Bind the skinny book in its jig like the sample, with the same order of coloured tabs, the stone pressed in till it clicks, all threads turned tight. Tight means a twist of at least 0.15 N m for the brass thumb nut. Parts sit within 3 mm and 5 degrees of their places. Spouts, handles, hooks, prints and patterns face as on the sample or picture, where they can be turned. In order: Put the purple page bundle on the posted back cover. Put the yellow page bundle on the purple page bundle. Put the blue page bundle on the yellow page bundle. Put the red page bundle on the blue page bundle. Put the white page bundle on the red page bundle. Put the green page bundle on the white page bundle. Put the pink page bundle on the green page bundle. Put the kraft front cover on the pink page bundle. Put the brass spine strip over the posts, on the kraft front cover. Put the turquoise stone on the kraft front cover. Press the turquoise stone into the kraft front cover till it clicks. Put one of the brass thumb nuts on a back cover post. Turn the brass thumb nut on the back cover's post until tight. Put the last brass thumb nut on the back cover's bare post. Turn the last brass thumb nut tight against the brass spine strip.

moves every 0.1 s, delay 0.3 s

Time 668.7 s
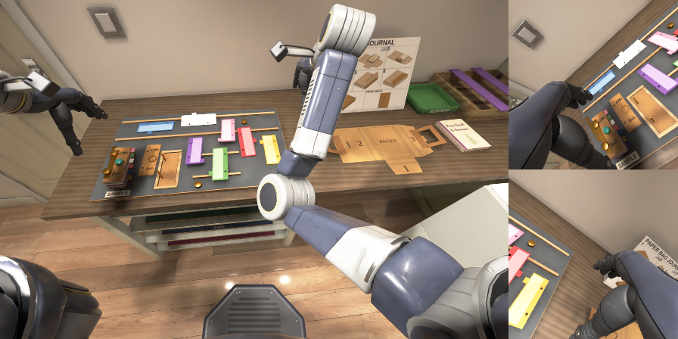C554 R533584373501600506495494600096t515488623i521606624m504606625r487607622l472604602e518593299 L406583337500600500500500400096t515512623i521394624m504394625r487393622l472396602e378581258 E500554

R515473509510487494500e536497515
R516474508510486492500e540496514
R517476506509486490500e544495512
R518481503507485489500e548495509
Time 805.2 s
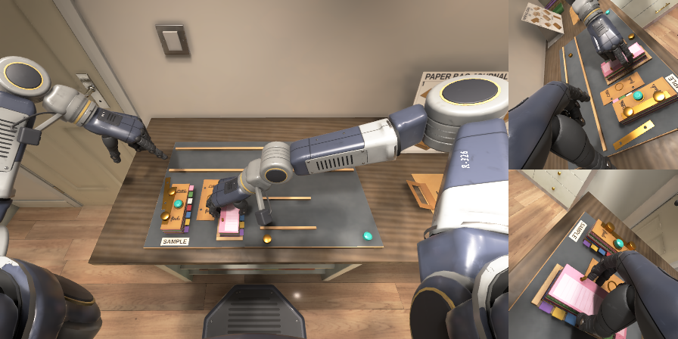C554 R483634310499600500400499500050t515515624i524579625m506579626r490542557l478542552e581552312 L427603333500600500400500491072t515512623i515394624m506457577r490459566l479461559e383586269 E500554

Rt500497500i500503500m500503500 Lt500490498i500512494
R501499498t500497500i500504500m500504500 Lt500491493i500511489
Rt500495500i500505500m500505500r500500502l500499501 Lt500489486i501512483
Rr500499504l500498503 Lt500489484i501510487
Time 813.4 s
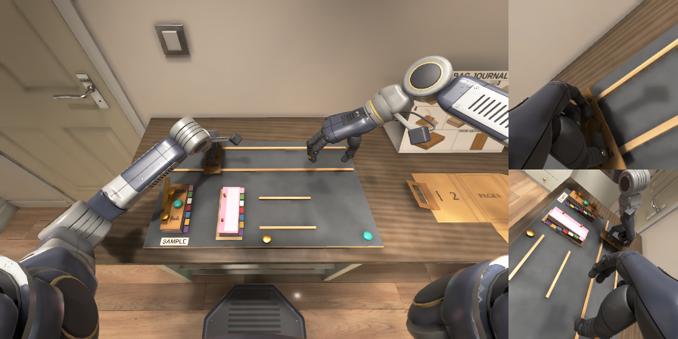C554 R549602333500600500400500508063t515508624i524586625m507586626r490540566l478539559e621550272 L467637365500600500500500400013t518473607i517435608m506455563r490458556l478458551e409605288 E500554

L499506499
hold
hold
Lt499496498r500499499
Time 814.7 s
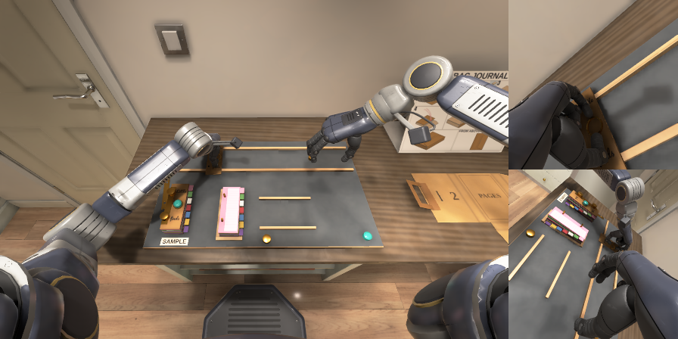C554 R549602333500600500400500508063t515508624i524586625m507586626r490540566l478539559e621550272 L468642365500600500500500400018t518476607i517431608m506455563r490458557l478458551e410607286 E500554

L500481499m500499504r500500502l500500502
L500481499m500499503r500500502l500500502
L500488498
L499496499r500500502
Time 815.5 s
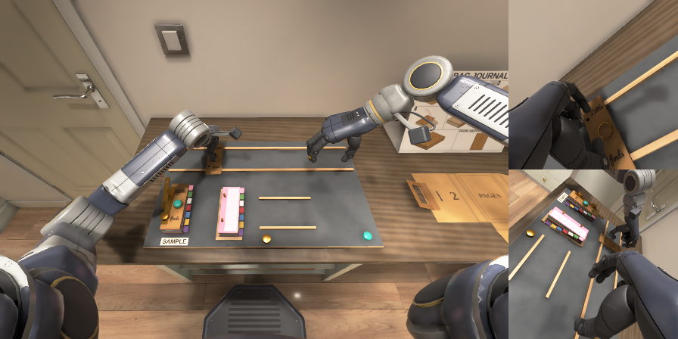C554 R549602333500600500400500508063t515508624i524586625m507586626r490540566l478539559e621550272 L467633365500600500500500400026t516481606i516425608m506456574r490459565l479461559e409604289 E500554

R481504506m500501500 L498480498500501500500e496489507
R467508511500499500500 L491470494500506500500e489487502
R454512516500498500500 L480464488500513500500e479486493
R446513518500498500500 L465466481500523500500
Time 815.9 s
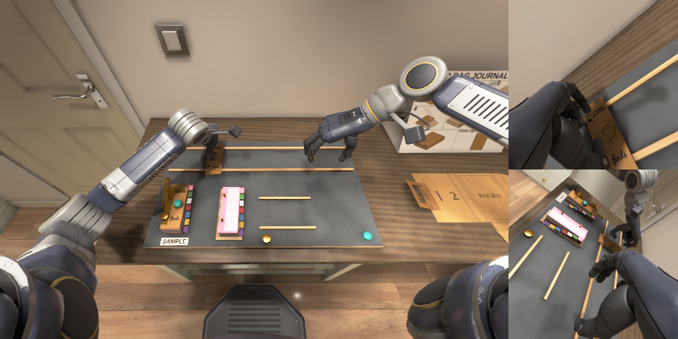C554 R546603334500600500400500508065t515507624i524586625m507586625r490540566l478539559e621550274 L467631365500600500500500400026t516481606i516425608m506456574r490460566l478461559e409603290 E500554

R443513519500498500500e464507545 L454473474500531500500
R442514520501497500500e459506543 L449476471500535499500
R442514520e453507541 L449477470499535499500
R443514520501498500500e451509536 L449477471499535500500
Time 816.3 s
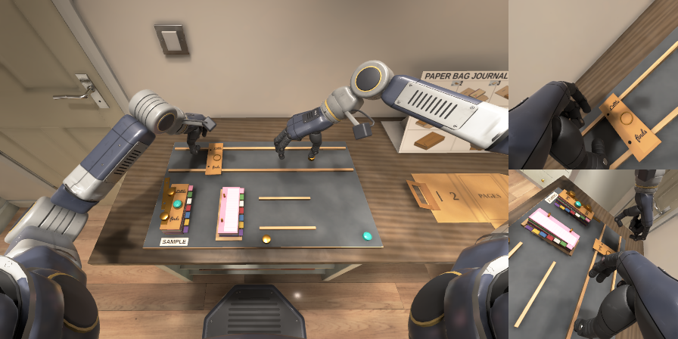C554 R527609342500600499400500506065t515507624i524586625m507587625r490540566l478539559e611552289 L456617359499600500475500403026t516481606i516425608m506456574r490460566l478461559e400598286 E500554

R444514520500498500500e449511531 L450476471500535500500
R444515521501498500500e445514528 L450476471500536500500
R444515520501498500500e440514523 L450477471499535500500
R445514520501498501500e438514517 L452478473499533499500e488475498
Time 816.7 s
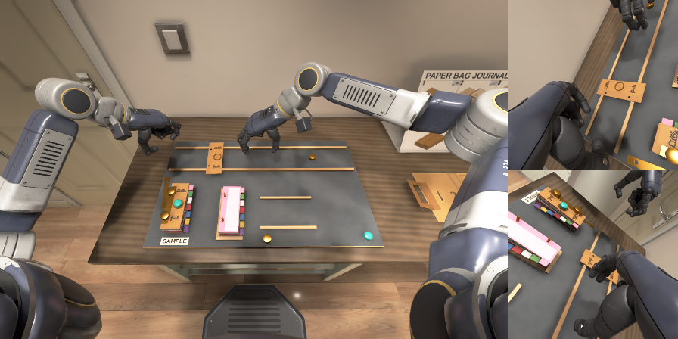C554 R502615351500600500400500502065t515507624i524586625m507587625r490540566l478539559e593554307 L435607347499600500430500429026t516481606i516425608m506456574r490460566l478461559e388594270 E500554

R447516520501498501500e436516510 L457480475499531499500e486466496
R457523516e442519504 L468484480499524500500e487465496
R470530510501499500500e453521499 L480489487500515501500e491472497
R486528506 L491494493500507500500e496485500
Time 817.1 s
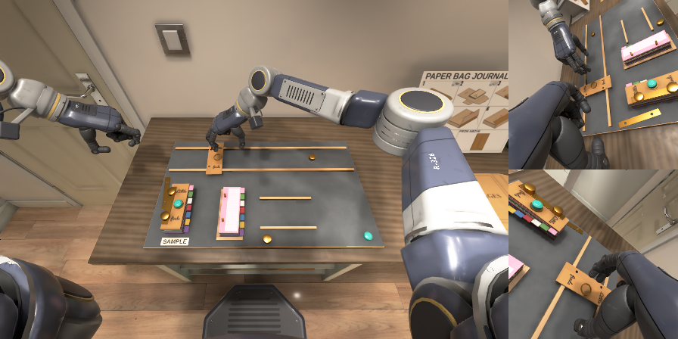C554 R475623362501600500400500498065t515507624i524586625m507587625r490540566l478539559e560562317 L412597334501600501403501477026t516481606i516425608m506456574r490460566l478461559e380581264 E500554

R497522502 L499498497499502500500e499494501
R502512500
hold
R501499499
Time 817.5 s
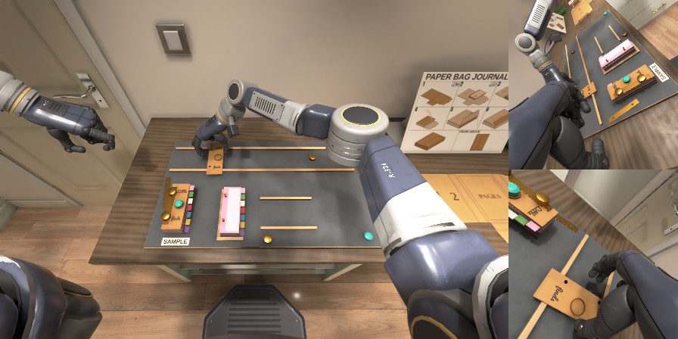C554 R466635365501600500400501497065t515507624i524586625m507587625r490540566l478539559e547569317 L406594331501600500400501491026t516481606i516425608m506456574r490460566l478461559e378574263 E500554

hold
hold
hold
R503499499 L502499499
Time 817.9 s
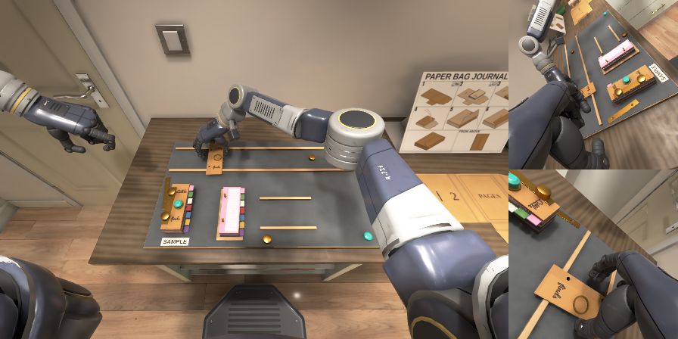C554 R466636365501600500400501497065t515507624i524586625m507587625r490540566l478539559e547570317 L406594331500600500400500491026t516481606i516425608m506456574r490460566l478461559e378574263 E500554

L503499498
hold
hold
hold
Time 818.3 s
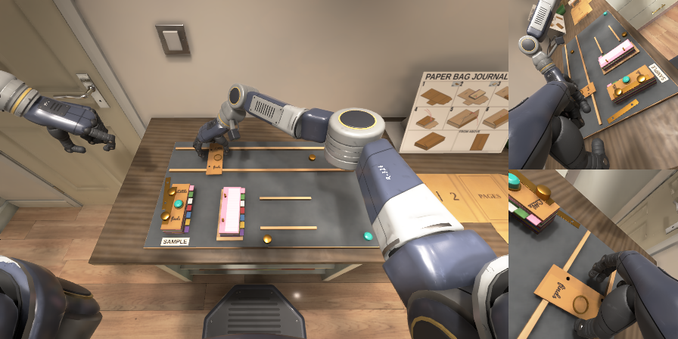C554 R466636365501600500400501498065t515507624i524586625m507587625r490540566l478539559e547570317 L406594331500600500400500491026t516481606i516425608m506456574r490460566l478461559e378574263 E500554

R502504498
R502509498500499501500
R502511499
R501509499
R501506498
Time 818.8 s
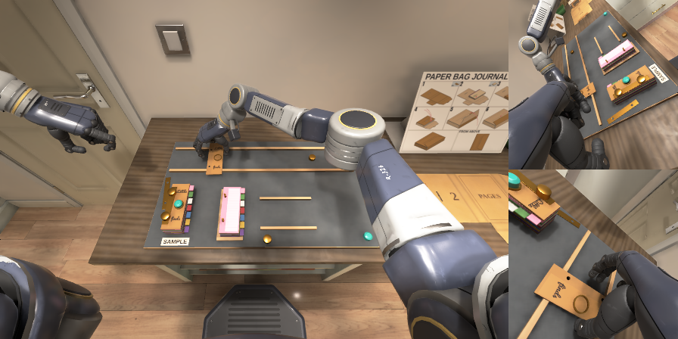C554 R466636365501600500400501497065t515507624i524586625m507587625r490540566l478539559e547570317 L406594331500600500400500491026t516481606i516425608m506456574r490460566l478461559e378574263 E500554

hold
hold
hold
Rt500508500i500491500m500492500
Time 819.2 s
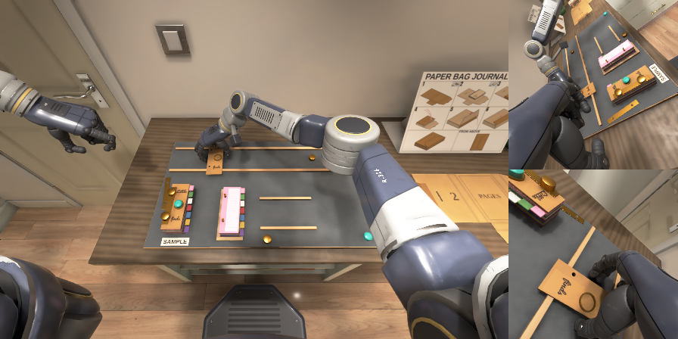C554 R466641365500600500400500496065t515507624i524586625m507587625r490540566l478539559e546573316 L406594331500600500400500491026t516481606i516425608m506456574r490460566l478461559e378574263 E500554

Rt500512500i500488500m500488500
Rt500512500i500489500m500488500
Rt500501500i500499500m500499500
Rt501506499i499499500m499500499r500500498l501500498
Rt501508499r500500497
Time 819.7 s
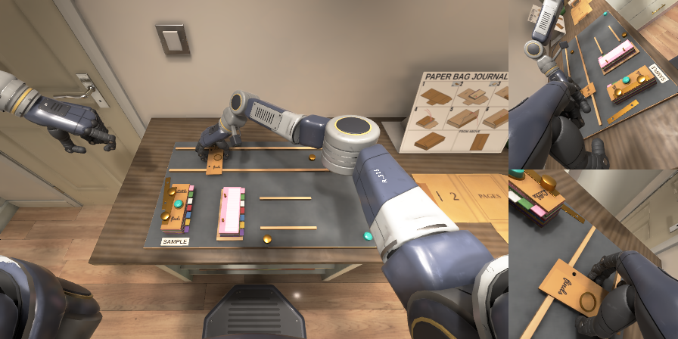C554 R466641365500600500400500497052t515513625i524579625m507580626r490540566l478539559e546573316 L406594331500600500400500491026t516481606i516425608m506456574r490460566l478461559e378574263 E500554

Rt501509499i499496500m500496499l501500497
Rt500508499i500494499m500495499r500500497
R501495499r500500497l500500498
R501490499l500500498
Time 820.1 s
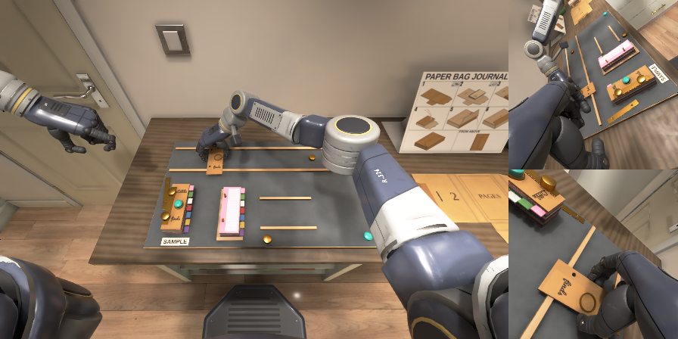C554 R466641365500600500400500497050t515514624i524579626m506580625r490540563l479539557e546573316 L406594331500600500400500491026t516481606i516425608m506456574r490460566l478461559e378574263 E500554

R501483498r500500497l500500498
R501477498
R503471493r500501498l500501498e509482504
R506468483
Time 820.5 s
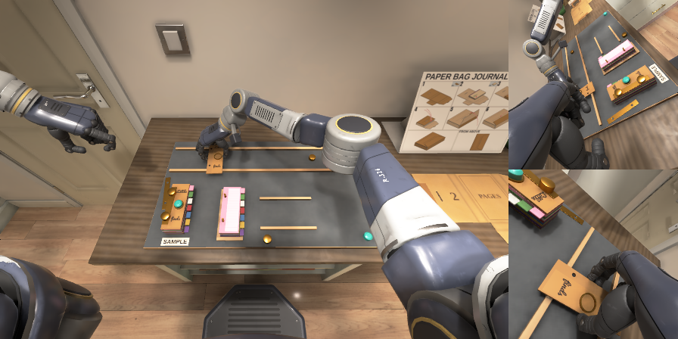C554 R466638365500600500400500497050t515514624i524578625m506578625r491540560l479539555e547571316 L406594331500600500400500491026t516481606i516425608m506456574r490460566l478461559e378574263 E500554

R511475470500501500500
R516487457r499501499l500501499 L502499499
R519496449e541485496
R519499446499500500500e536484494
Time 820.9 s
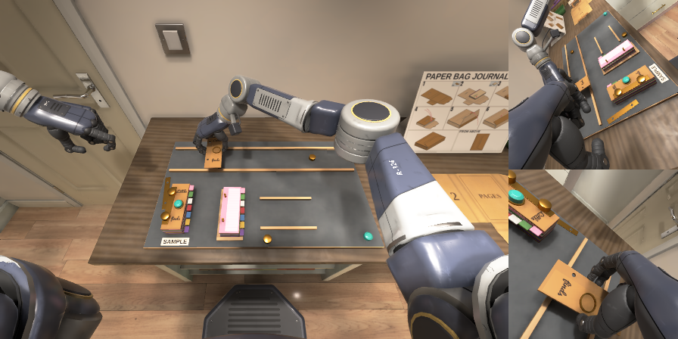C554 R467627362500600500400500497050t515514624i524578625m506578625r491541558l479540553e553565318 L406594331500600500400500491026t516481606i516425608m506456574r490460566l478461559e378574263 E500554

R518500446499501500500r500501499e530485493
R517500446e526481492
R517500447e520480492
R517501450499500500500e517481492
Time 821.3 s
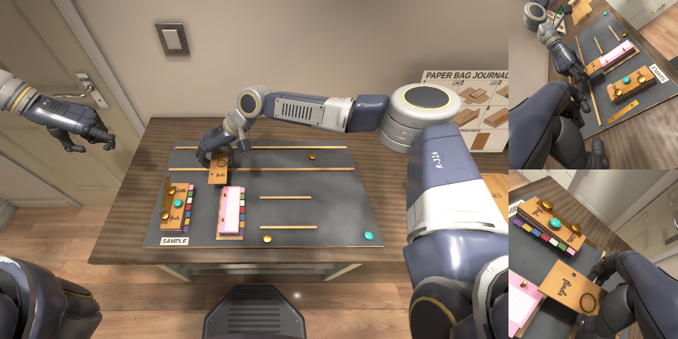C554 R474624342500600501400500498050t515514624i524578625m506578625r490542557l478541552e570557316 L406594331500600500400500491026t516481606i516425608m506456574r490460566l478461559e377574263 E500554

R514504460
R509509475
R505509487
hold
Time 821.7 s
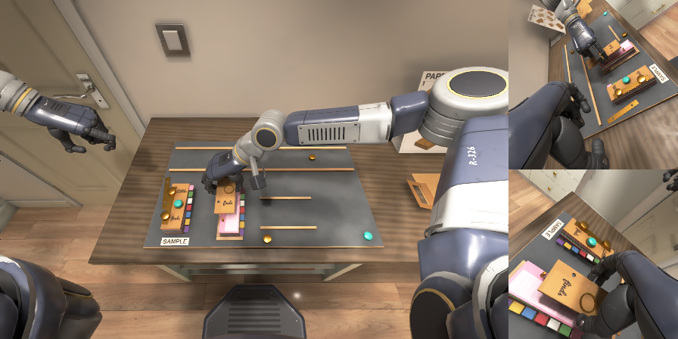C554 R482625318500600500400500499050t515514624i524578625m506578625r490542557l478541552e581547312 L406594331500600500400500491026t516481606i516425608m506456574r490460566l478461559e378574263 E500554

hold
hold
hold
R500503499500501500500
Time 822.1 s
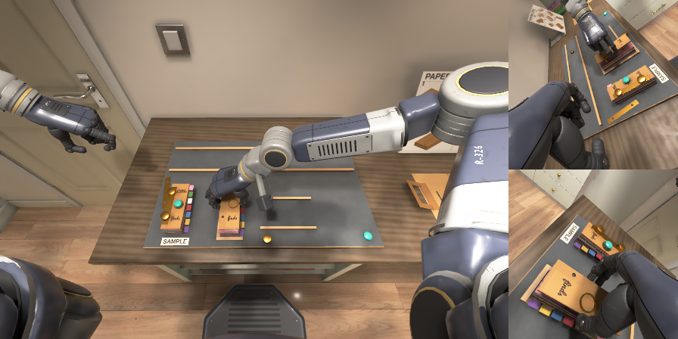C554 R484628314500600500400500499050t515514624i524578625m506578625r490542557l478541552e582547312 L406594331500600500400500491026t516481606i516425608m506456574r490460566l478461559e378574263 E500554

R499507499
R500506499
R501503499
R501502499
R501502499
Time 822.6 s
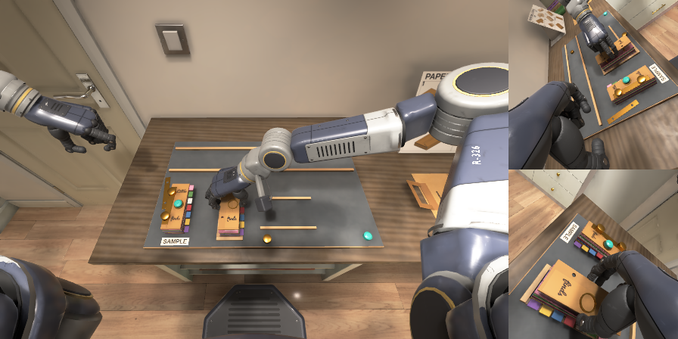C554 R483630314500600499400500500050t515514624i524578625m506578625r490542557l478541552e581548312 L406594331500600500400500491026t516481606i516425608m506456574r490460566l478461559e378574263 E500554

hold
hold
hold
hold
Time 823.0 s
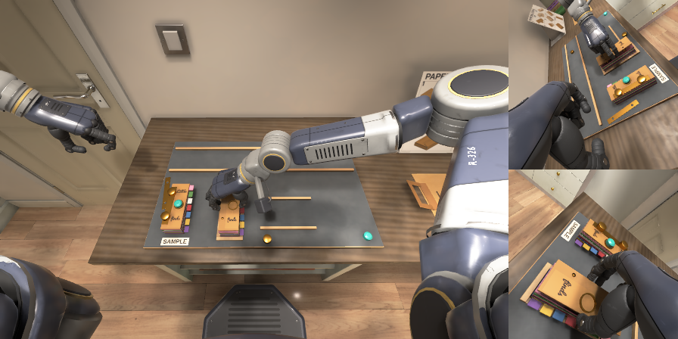C554 R483631314500600500400500500050t515514624i524578625m506578625r490542557l478541552e581549312 L406594331500600500400500491026t516481606i516425608m506456574r490460566l478461559e378574263 E500554

R501500498
R500502498
R500503499
R501502499
R501502499
R501503499
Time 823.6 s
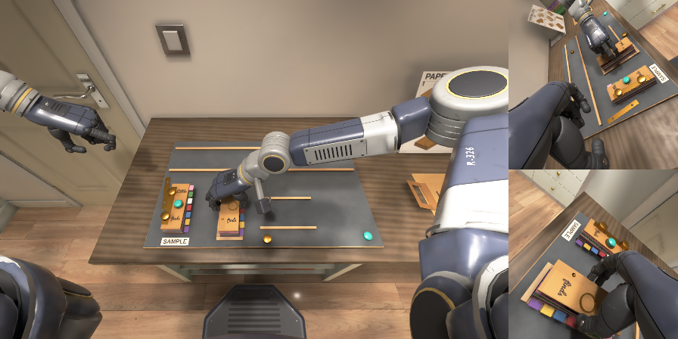C554 R483632314500600500400500500050t515514624i524578625m506578625r490542557l478541552e580550312 L406594331500600500400500491026t516481606i516425608m506456574r490460566l478461559e378574263 E500554

R501503499
R501503499
hold
hold
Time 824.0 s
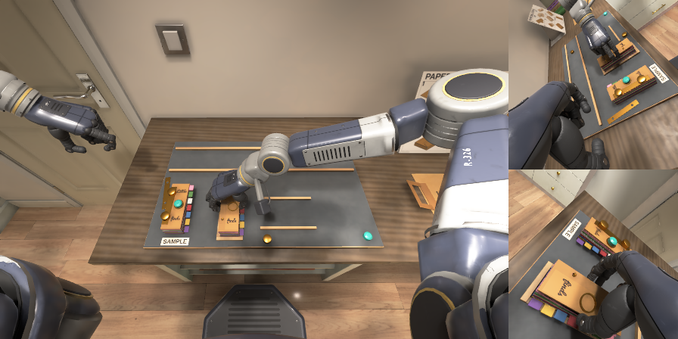C554 R483633314500600500400500500050t515514624i524578625m506578625r490542557l478541552e580550313 L406594331500600500400500491026t516481606i516425608m506456574r490460566l478461559e378574263 E500554

hold
R502500499
R502499499
hold
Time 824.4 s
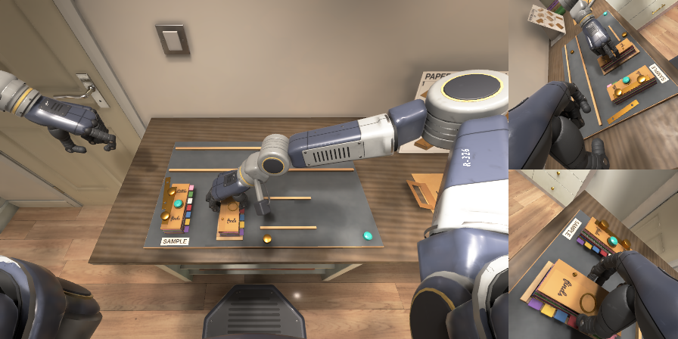C554 R483633314500600500400500500050t515513624i524578625m506578625r490542557l478541552e580551313 L406594331500600500400500491026t516481606i516425608m506456574r490460566l478461559e377574263 E500554

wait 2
R502500499
R501501499
hold
R501501499
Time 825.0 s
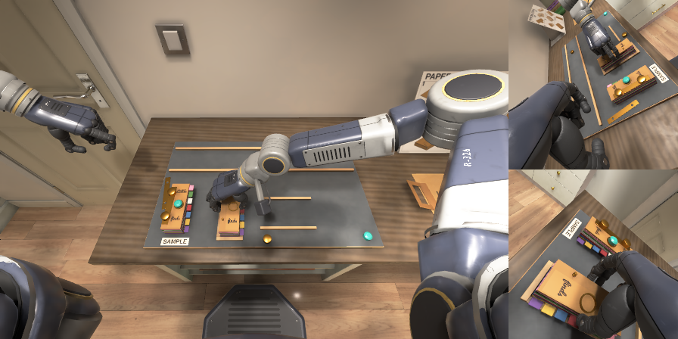C554 R483633314500600500400500500050t515513624i524578625m506578625r490542557l478541552e580550313 L406594331500600500400500491026t516481606i516425608m506456574r490460566l478461559e378574263 E500554

hold
hold
hold
Rt500504500i499498500m500498500 Lt500495500i500505500
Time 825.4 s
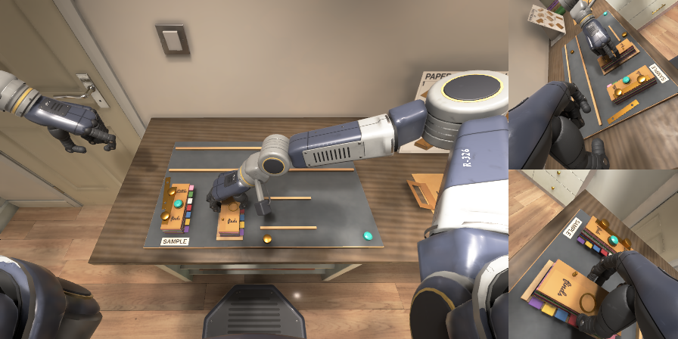C554 R483634314500600500400500500050t515514624i524578625m506578625r490542557l478541552e581551313 L406594331500600500400500491026t516481606i516425608m506456574r490460566l478461559e378574263 E500554

R501498498t501500500i500499500m500499500e500497500
Rt500498500i500501500m500501500e500497500 Li500505500
Rt500497500i500503500m500503500 Li500504500
Rt500496500i500504500m500504500
Rt500496500i500506500m500506500r500499502l500500502 Lt500498500i500502500
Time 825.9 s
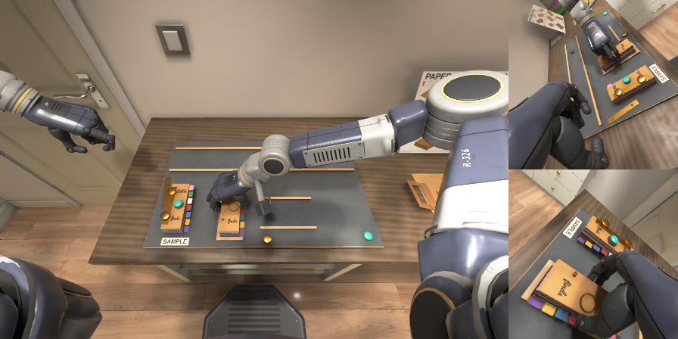C554 R483633314500600500400500500051t515513624i524578625m506579625r490542557l478541552e580550313 L406594331500600500400500491021t516478607i517428608m506456574r490460566l478461559e378574263 E500554

Rr500499504l501498503 Lt500500499i500502499
Rt500499500l501497503 Lt501498499i501504498m500500498r500499498l501500499
Rr500497504l501498503 Lt501500500i500501500m500500501r500499500l501500501
Rr500498504l500499503 Lt500498500i500502500m500500499r500500499l501500500
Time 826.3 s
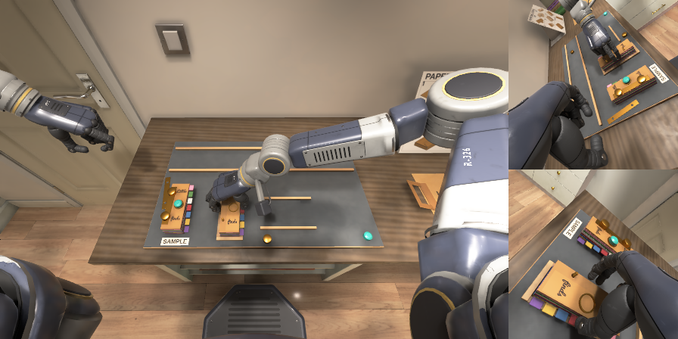C554 R483633314500600500400500500059t515509624i524583625m506583625r490542557l478541552e580550313 L406594331500600500400500491017t516476607i517432608m506456574r490460566l478461559e378574263 E500554

Lt500499501i500498501m500500501r500500501l500500501
R501499499l500500502 Li500498500
R501494499r500501501
R501486499r500501501l500500501
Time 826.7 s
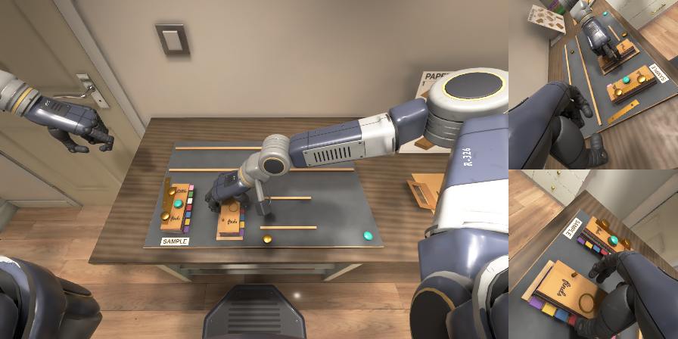C554 R483633314500600500400500500063t515508624i524585625m506586625r490539563l479538557e580550313 L406594331500600500400500491014t517474606i517434607m506456573r490460565l479461559e378574263 E500554

R507477501r500501501l500500501
R517469504r500501501l500501501e520487489
R531468508500501500500r500500501 L504503499
R544475511500502500500 L510510501e499498498
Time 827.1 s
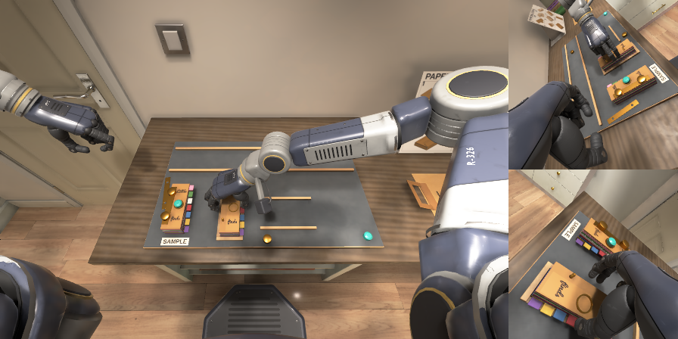C554 R483630314500600500400500500063t515508624i524585625m506586625r490540565l478538558e581549312 L406594331500600500400500491014t517473607i517432608m506456574r490459566l479461560e378574263 E500554

R552482514500502500500 L518521503500499501500e499501496
R555484515500502500500 L527532506500498501500e503513499
R555484515500502500500 L533542508500497500500e508525503
R554484515500502500500 L536546509e510528505
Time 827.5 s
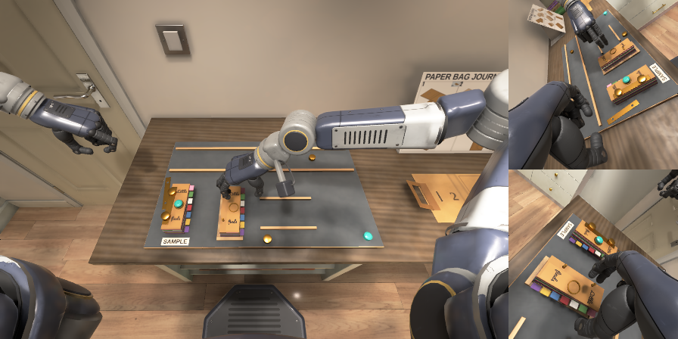C554 R496618317500600500400500502063t515508624i524585625m506586625r490540566l478539559e595545304 L408597332500600500400500491014t517473607i517432608m506456574r490459566l479461560e378574263 E500554

R554485516500502500500 L534547508501498500500e513531505
R554484516500502499500 L528545506501497500500e514531503
R552484515499502499500 L519541503e512525501
R549486513 L508538500e509519498
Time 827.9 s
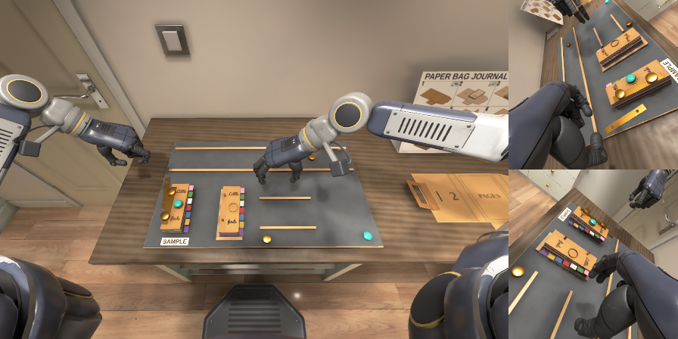C554 R519611324499600500400499505063t515508624i524585625m506586625r490540566l478539559e612547288 L421614335500600499401500488014t517473607i517432608m506456574r490459566l479461560e380582264 E500554

R540489511500501500500 L501532499
R528492508 L499526499
R515495504500501499500 L499517499
R506498501 L499507499
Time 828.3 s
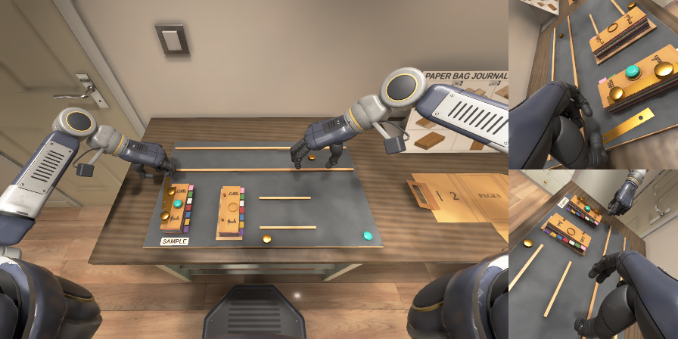C554 R544604332499600500400499507063t515508624i524585625m506586625r490540566l478539559e621549274 L429634337500600500401500485014t517473607i517432608m506456574r490459566l479461560e385595263 E500554

hold
L500499499
hold
hold
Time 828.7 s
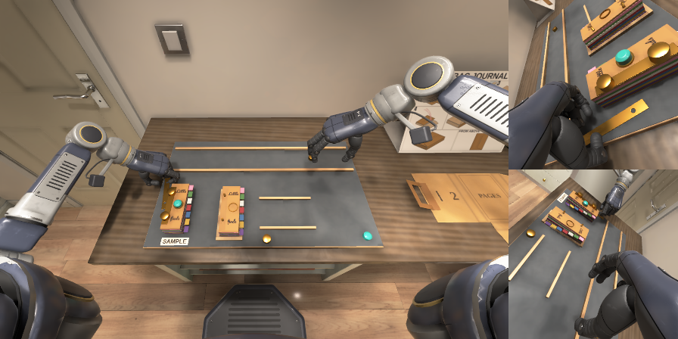C554 R550602333500600500400500508063t515508624i524585625m506586625r490540566l478539559e621549272 L429640337500600500401500485014t517473607i517432608m506456574r490459566l479461560e387597262 E500554

hold
R499500499
L499499499
R499500499
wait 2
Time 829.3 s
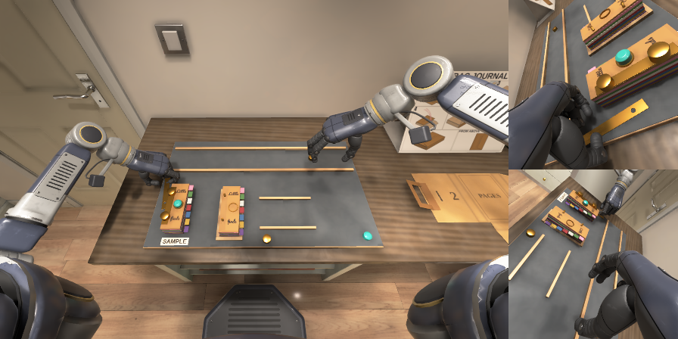C554 R550603333500600500400500508063t515508624i524585625m506586625r490540566l478539559e621549272 L429640337500600500401500485014t517473607i517432608m506456574r490459566l479461560e386597263 E500554

L501504499
L501509499
L500511499
L500510499
L500509499
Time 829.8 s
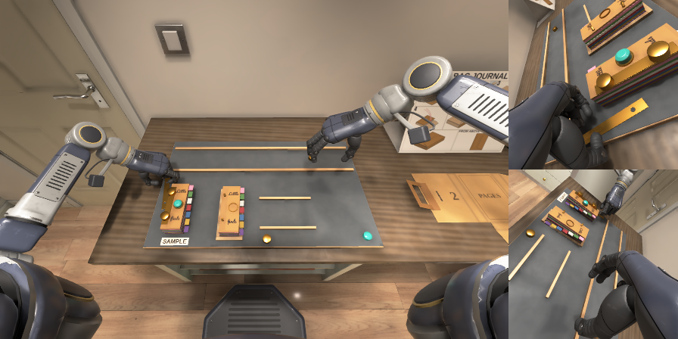C554 R549603334500600500400500508063t515508624i524585625m506586625r490540566l478539559e621549273 L429641337500600500401500485014t517473607i517432608m506456574r490459566l479461560e387597262 E500554

L500508499
hold
hold
Lt500496500i500504501
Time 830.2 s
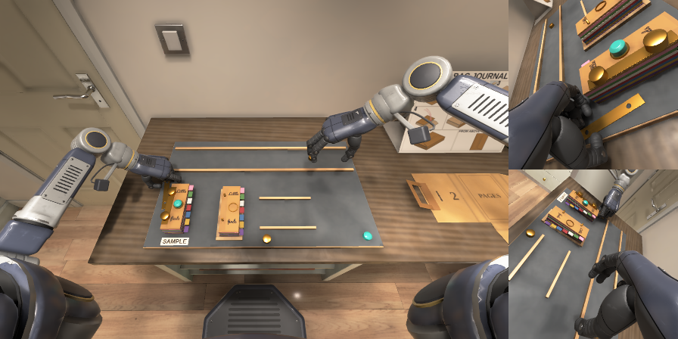C554 R549603334500600500400500508063t515508624i524585625m506586625r490540566l478539559e621549273 L429646337500600500401500485014t517473607i517432608m506456574r490459566l479461560e388600262 E500554

Lt500495500
Li500505501
Li500505500
Li501505500
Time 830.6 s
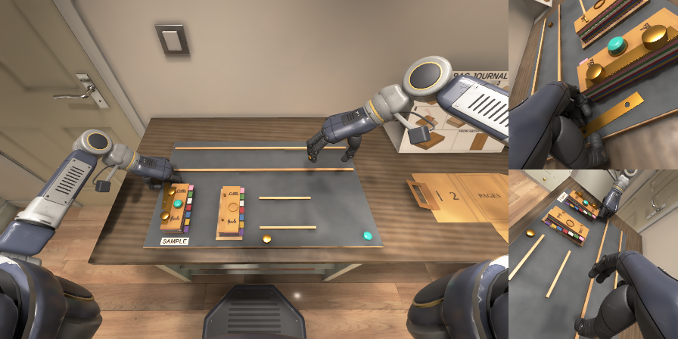C554 R549603334500600500400500508063t515508624i524585625m506586625r490540566l478539559e621549273 L429646337500600500401500485010t517471607i517434608m506456574r490459566l479461560e388600262 E500554

Lt501499500i501505500
Lt500498500i500505500
Lt500497500i500505500
L499501499t500501499i500501499
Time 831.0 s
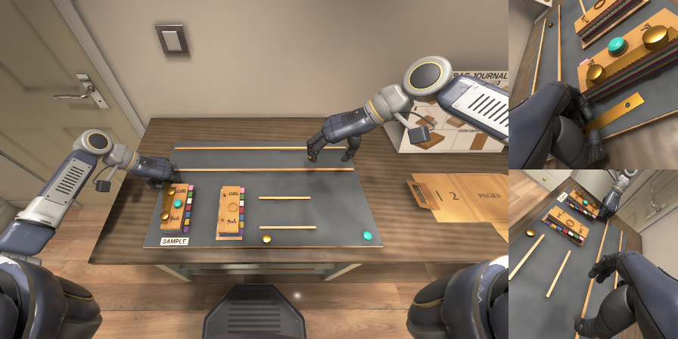C554 R549603334500600500400500508063t515508624i524585625m506586625r490540566l478539559e621549273 L429646337500600500401500485006t517468607i518438608m506457574r490459566l479461560e388600262 E500554

Lt501498498i501503498m500500499r500500499l500500499
Lt501495497i501505497m500500497r500500497l500500497
hold
Lt500494497i501506497m500500497r500500497l501500497
